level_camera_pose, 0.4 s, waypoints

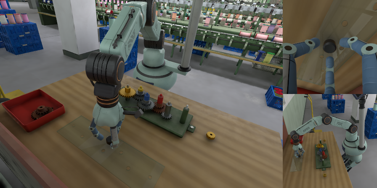R -75 406 336, 0 100 0, -53 0 -85, 44, tips 0 -30 146, 26 15 147, -26 15 147. Base. Camera 446, 4 55 83, 100 -8 0
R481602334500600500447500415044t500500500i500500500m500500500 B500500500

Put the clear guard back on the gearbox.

R481606334500600500447500415028t500508500i492496500m507496500
